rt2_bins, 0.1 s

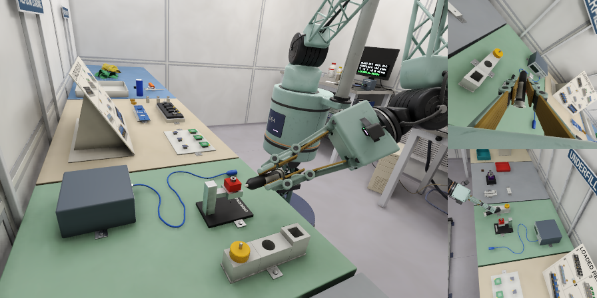R 585 559 129, 82 -27 -51, 14 -76 63, 23. Camera 897 906 394, -43 -80 -42, -90 43 10

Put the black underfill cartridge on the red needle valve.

0 130 125 132 124 135 110 228
